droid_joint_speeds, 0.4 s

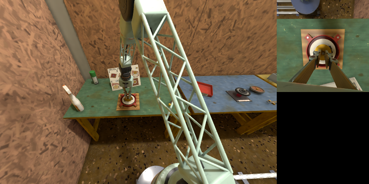R joints -21 46 104 0 30 -150, 746 281 85, 0 0 -100, 15 99 0, 18. Torso joints 220. Camera 62 206 794, 73 -4 -69, -5 -100 0

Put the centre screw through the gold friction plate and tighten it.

[0.00, 0.00, 0.00, 0.00, 0.00, -0.69, 1.00, 0.000]
